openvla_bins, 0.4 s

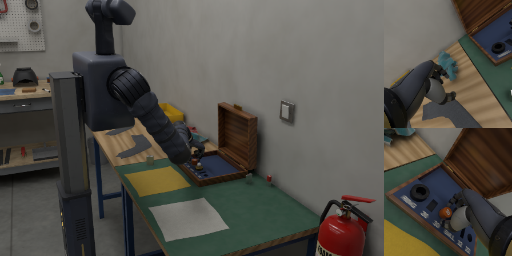R 13 164 1830, -2 95 32, 82 -16 55, 23, tips 15 20 124, 15 73 125, 7 44 69, -10 42 60, -22 41 54. L -212 -31 2013, -1 95 31, -88 14 -46, 26, tips 15 -19 124, 15 -75 125, 6 -44 74, -10 -40 66, -21 -39 60. Camera 1607, 1 -95 -31

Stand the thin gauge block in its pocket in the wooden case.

129 114 123 128 128 128 71 128 125 128 128 131 128 128 127 131 128 128 129 129 127 130 128 128 128 128 128 128 67 128 128 128 128 128 128 128 128 128 128 128 128 128 128 128
